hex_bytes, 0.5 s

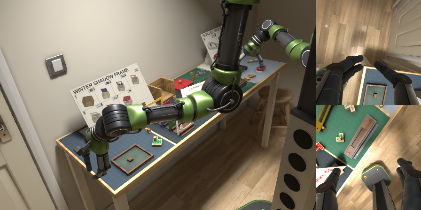R 456 574 1312, -5 99 11, 100 6 -8, 126, tips 0 -75 146, 12 74 147, -12 74 147. L -269 588 601, -27 95 -13, -76 -13 63, 25, tips 0 22 146, 12 -20 147, -12 -20 147. Base. Camera 1590, -5 51 86, 100 9 0

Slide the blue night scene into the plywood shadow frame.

8047FE8038008008000008008008008008008008008008007FC8037FE800800800CD4800800800800800800800800800C7C18A7A4
